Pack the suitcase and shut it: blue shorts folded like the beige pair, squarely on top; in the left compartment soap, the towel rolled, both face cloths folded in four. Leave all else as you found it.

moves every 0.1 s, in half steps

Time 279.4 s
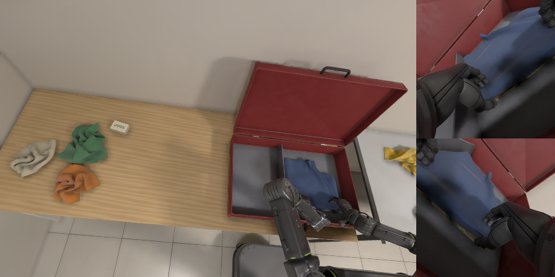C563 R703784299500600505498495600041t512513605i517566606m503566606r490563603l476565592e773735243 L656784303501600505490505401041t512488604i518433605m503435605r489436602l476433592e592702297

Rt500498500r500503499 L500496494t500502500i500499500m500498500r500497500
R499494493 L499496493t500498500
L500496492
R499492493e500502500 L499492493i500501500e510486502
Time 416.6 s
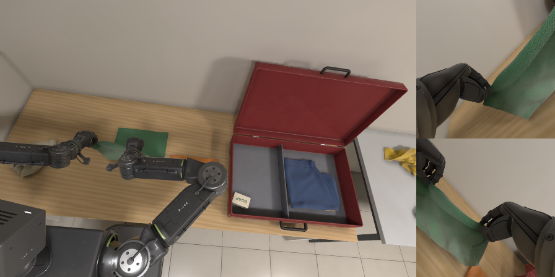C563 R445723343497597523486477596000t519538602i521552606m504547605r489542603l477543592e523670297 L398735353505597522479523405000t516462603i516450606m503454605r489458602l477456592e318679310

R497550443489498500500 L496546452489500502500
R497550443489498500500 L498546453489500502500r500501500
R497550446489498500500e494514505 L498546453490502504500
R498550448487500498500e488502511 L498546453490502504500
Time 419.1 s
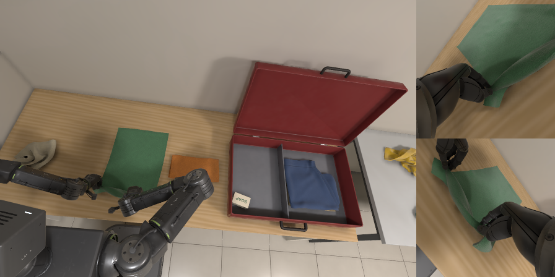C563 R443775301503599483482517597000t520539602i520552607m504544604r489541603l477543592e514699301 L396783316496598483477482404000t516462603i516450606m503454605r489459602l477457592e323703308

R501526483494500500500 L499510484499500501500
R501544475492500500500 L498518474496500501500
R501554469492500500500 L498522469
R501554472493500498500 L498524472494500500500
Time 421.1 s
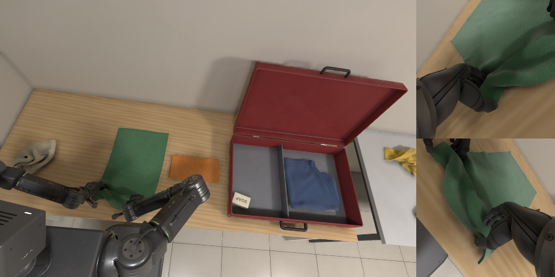C563 R443791295504597477483524596036t513515605i518564605m504564605r489564602l477565591e512709298 L395791309496598482477482404047t513489605i518428604m503431605r489432602l477430591e325709306

L500498494501500499500i500502501
L500500497i500503501m500501500
hold
Li500502501
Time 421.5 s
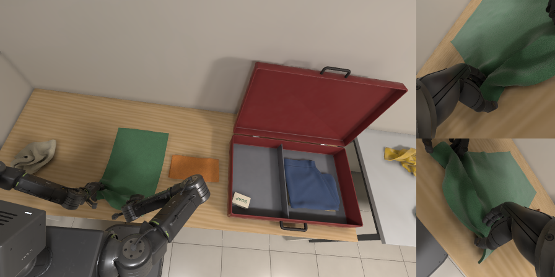C563 R443791295504597477483524596036t513515605i518564605m504564605r489564602l477565591e512709298 L395791308496598483477483404045t513489605i518431606m503432605r489432602l477430591e324710306

Li500502500
hold
Li500502499
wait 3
R501478513503500500500t500499500i500501500m500501500r500501500l500501500 L503478506501498501500t500501500i500499500m500499500r500499500l500499500
R503458527504500502500t500493500i500506500m500506500r500507500l500507500 L502456514503498500500t500506500i500493500m500495500r500495500l500494500
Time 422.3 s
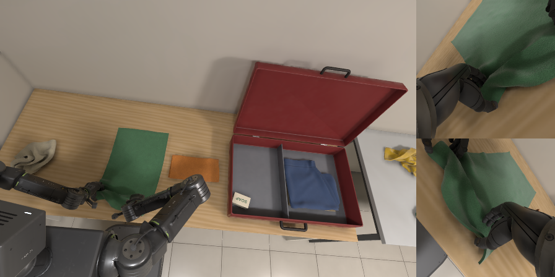C563 R443789296504597477483523596037t513515605i518564605m504564605r489564602l477566591e512708298 L395790309496598483477483404044t513489605i518433605m503432605r489431602l477430591e324709306

R506440538507500502500i500507500m500507500e516452512 L503438521503496500500
R507436543507500502500 L503432524504496499500i500495500
R507438548508500500500 L506434530504496499500e495460515
R506444554508500500500t500498500i500502500r500502500l500502500 L506442538506496500500t500503500i500498500m500497500r500497500l500499500
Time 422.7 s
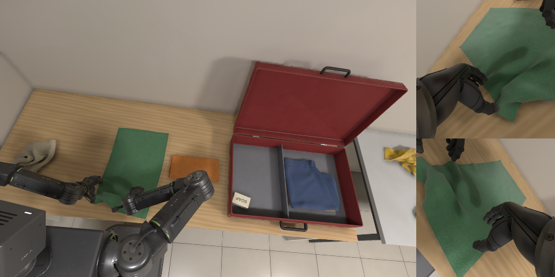C563 R444779303503598481482519597050t513508605i518571605m504571605r489571602l477572591e515701300 L396779313497599485479485403055t513495605i518427605m503427605r489427602l477424591e323704307

R510454567510502502500t500493500i500507500m500507500r500507500l500506499 L511454550506496500500t500508500i500492500m500492500r500492500l500494498
R514466577510506502500t500489500i500511500m500511500r500511500l500509497 L514466563507496499500t500508500i500492500m500492500r500492500l500494497
R516476591510508502500e513466502 L517476577507496499500m500494500r500494500
R519484600511510500500l500505498e505470506 L519484586509496498500
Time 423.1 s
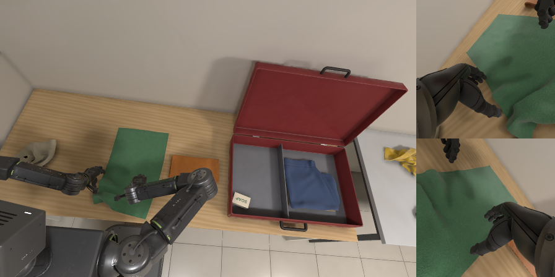C563 R447774316502599486485514598070t513498605i518581605m504581605r489581603l477581589e517694300 L398774324498599488482488402071t513503605i518419605m503419605r489419602l477420590e324700310

R520488604511510500500e500472508 L520488593509496498500
R521490606511510500500e497478508 L522490594510496499500
R520490607511510500500e493484510 L522490594510496499500
R520490607513512502500e493486510 L522490591510496499500
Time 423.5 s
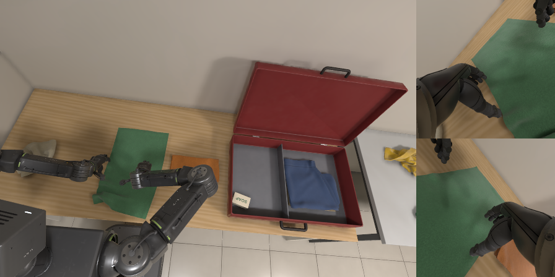C563 R450773334501600491491509599072t513497605i518582605m504582605r489582602l477583588e517690301 L402773339498600493484493402072t513503605i518419605m503419605r489418602l478421590e328697313

R520488607513512502500e485488514 L522490594510496499500
R521490606513512502500e487490512 L520490593509496498500
R521490606511510500500e480494516 L522490594509496498500
R519490600511510500500e480494516 L520490587509496498500
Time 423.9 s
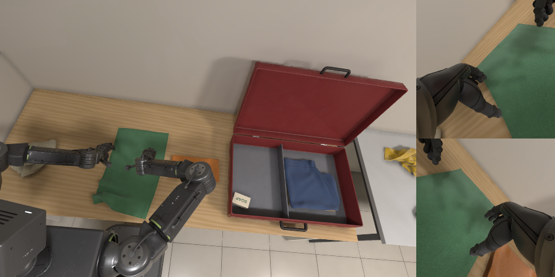C563 R453771352500600497497503600072t513497605i518582605m504582605r489582602l477583588e515688303 L406771355499600497486497401072t513503605i518419605m503419605r489418602l478421590e333696317

R513492573 L514492563
L507494534
hold
hold
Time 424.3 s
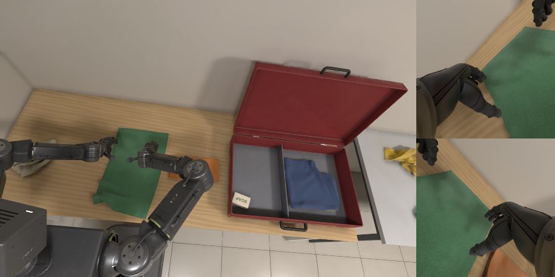C563 R455771359500600500499500600072t513497605i518582605m504582605r489582602l477583588e513688305 L407771362500600499487499401072t513503605i518419605m503419605r489418602l478421590e337696318

hold
hold
R504516534500502500500t500501500i500499500m500499500r500497500l500498501 L507516534501496501500i500501500r500503500l499499500e527506508
R510532570500506500500t500510501i500495501m500497500l500497501 L513532570501494501500t500491501i500505501m500502500e550512513
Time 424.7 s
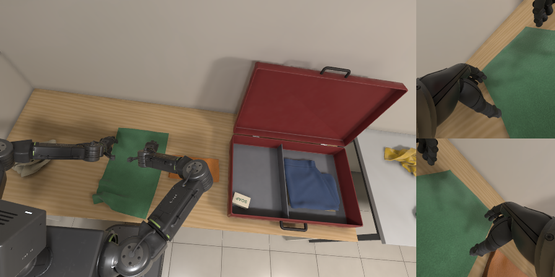C563 R455772361500600500500500600071t513498605i518581605m504581605r489580602l477582589e512688305 L408772364500600499487499401071t513503605i518419605m503419605r489420602l477421590e338696318

R514544598500508500500t500502500i500498500r500499500l500501500 L517546601500492500500t500499500i500503500e576522517
R515548608501508501500t500507500i500496500r500499500l500499501 L519548613501492499500t500494501i500504501e587530515
R515548605501508501500t501518499i500490500m500494500 L518548608501492499500t501483500i500509500m500505500e594534511
R513546597503508500500t500501500i500499500m500499500 L516548600503492500500t500499500i500501500m500501500
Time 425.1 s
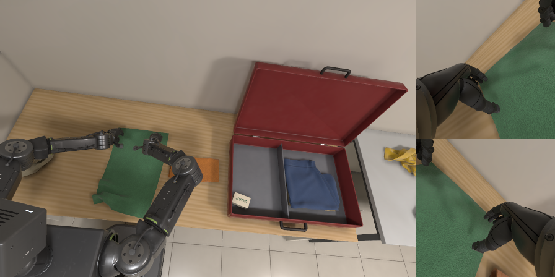C563 R458780378500600499504501600052t513511605i518573606m504576605r489579602l477580590e503693310 L411780382500600498492498400054t513491606i518427606m503422605r489421602l477420590e350700321

R511546583t500494499i500503499m500501500 L513546585503494500500t500491500i500505500m500503500
R506544568i500506499 L510544570t499511499i500494500m500498500
R505542553 L506542551t500508499
R503538538t500497500i500501500 L503538538
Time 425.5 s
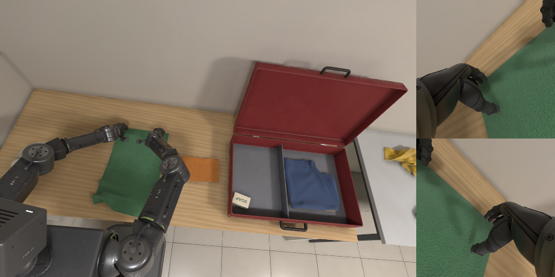C563 R459788390500600499506501600065t513501604i518578605m504579605r489579602l477579590e491700312 L413788393500600498494498400063t512498605i518423606m503422606r489421602l477420590e366706320

R500530524 L500532524i500498499
R498524515 L499526514
R498520507 L498520504
R500516503 L499516499
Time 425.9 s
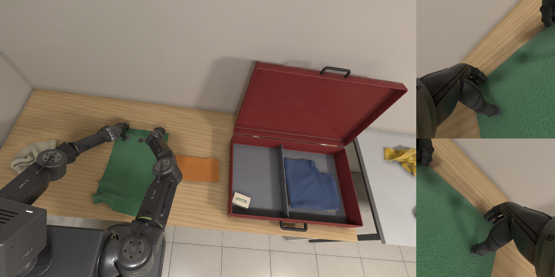C563 R459792393500600500506500600066t513500605i518579605m504579605r489579602l477579590e484705312 L413792396500600499494499400066t513500605i518422605m503421605r489421602l477420590e376711317

R500510497
L497504494
hold
hold
R499500496t500503500i500497500m500497500r500498500l500498501 L499502493t500498500i500503500m500503500r500503500l500502501
